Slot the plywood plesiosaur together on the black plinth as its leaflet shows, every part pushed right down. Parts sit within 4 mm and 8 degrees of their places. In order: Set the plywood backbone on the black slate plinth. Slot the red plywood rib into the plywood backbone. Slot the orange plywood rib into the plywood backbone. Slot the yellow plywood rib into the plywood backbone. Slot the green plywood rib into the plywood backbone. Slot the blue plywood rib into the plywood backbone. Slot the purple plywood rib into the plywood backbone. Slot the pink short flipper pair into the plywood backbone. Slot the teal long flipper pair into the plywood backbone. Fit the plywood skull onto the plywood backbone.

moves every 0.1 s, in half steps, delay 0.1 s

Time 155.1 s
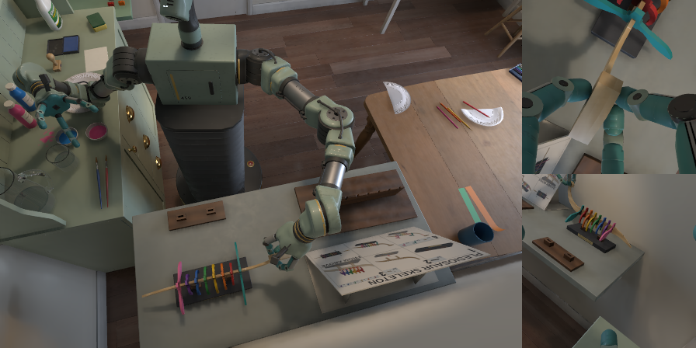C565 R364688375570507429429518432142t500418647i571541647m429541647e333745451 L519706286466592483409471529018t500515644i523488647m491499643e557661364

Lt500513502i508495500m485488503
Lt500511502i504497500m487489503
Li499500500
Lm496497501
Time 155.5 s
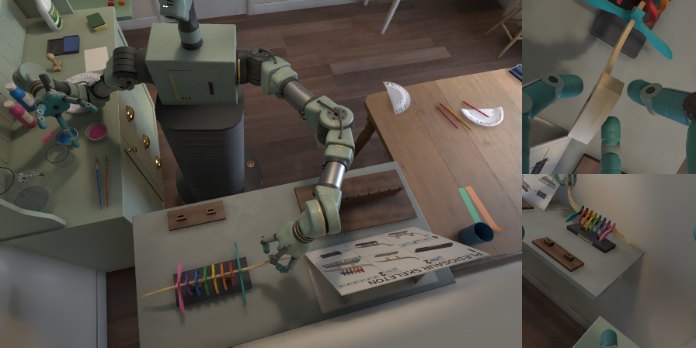C565 R364688375570507429429518432142t500418647i571541647m429541647e333745451 L519706286466592483409471529044t500529646i529483647m476487646e557661364

L502486502t500502500m498498500
L502470502t500501500
L506446506t500509500i506496500m492495500
L512426510t500517500i514492500m485491500
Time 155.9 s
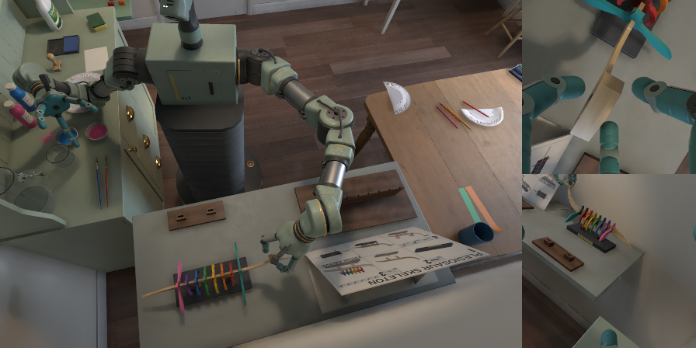C565 R364688375570507429429518432142t500418647i571541647m429541647e333745451 L519703286466592483409471529046t500531647i527484647m473485647e556659364

L536426522
L563444539
L591470553t500503500
L603488559
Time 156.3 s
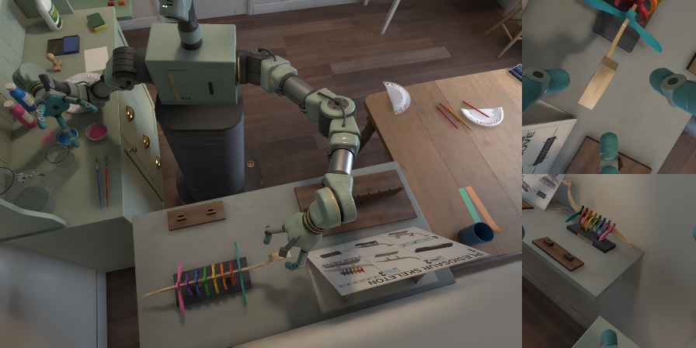C565 R364689375570507429429518432142t500418647i571541647m429541647e333745451 L525692289466592483409472529077t500547647i540477647m460477647e557654367

L601496557
L589498553
L569498543
L550498533
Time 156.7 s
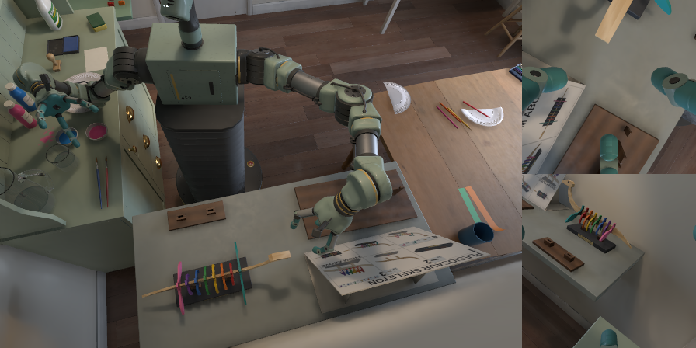C565 R364688375570507429429518432142t500418647i571541647m429541647e333745451 L545691300466592483409471529079t500548647i541476647m459476646e571654379

L532498520
hold
hold
hold
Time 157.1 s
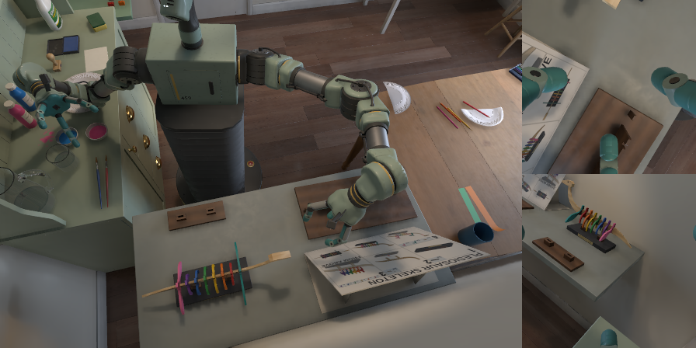C565 R364688375570507429429518432142t500418647i571541647m429541647e333745451 L550691303466592483409471529079t500548647i541476647m459476646e573654381

hold
hold
hold
L498496504
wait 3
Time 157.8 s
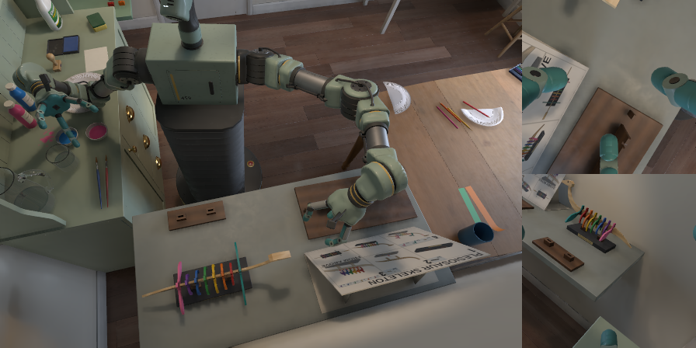C565 R364688375570507429429518432142t500418647i571541647m429541647e333745451 L550691303466592483409471529079t500548647i541476647m459476646e573654381

L500498502
hold
hold
hold
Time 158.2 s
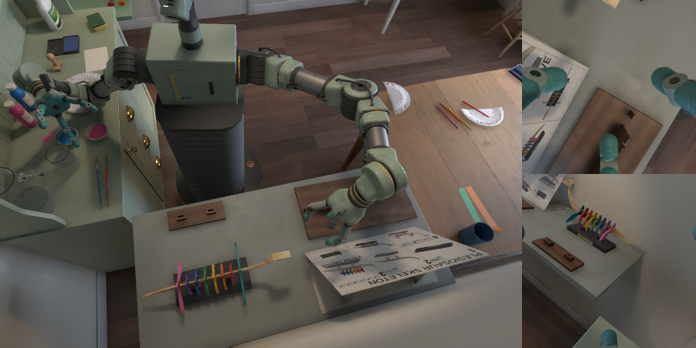C565 R364688375570507429429518432142t500418647i571541647m429541647e333745451 L550691303466592483409471529079t500548647i541476647m459476646e573654381

hold
hold
hold
hold
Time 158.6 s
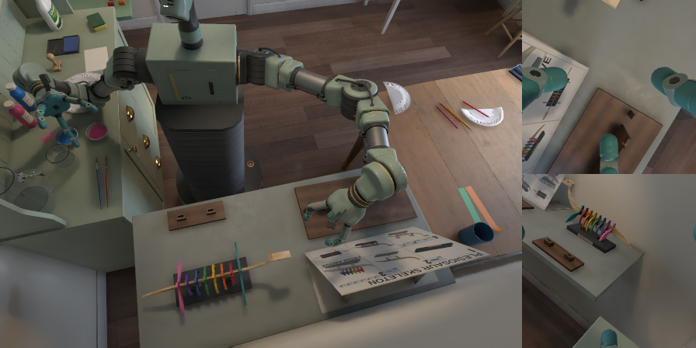C565 R364688375570507429429518432142t500418647i571541647m429541647e333745451 L550691303466592483409471529079t500548647i541476647m459476646e573654381

done
